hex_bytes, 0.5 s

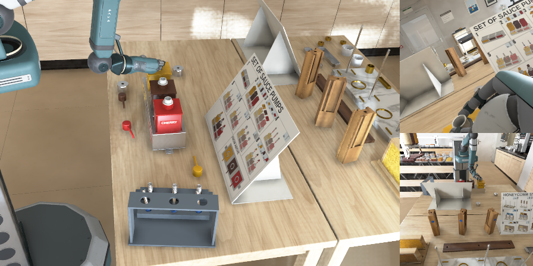R -99 758 1297, 33 39 86, 93 2 -37, 6, tips 16 32 124, 17 61 126, 7 45 63. Base. Camera 1723, 4 64 77, 100 -7 0

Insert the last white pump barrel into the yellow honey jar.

80A7FA7FC800800800DF87E16A786A7E295086E800800800800800800
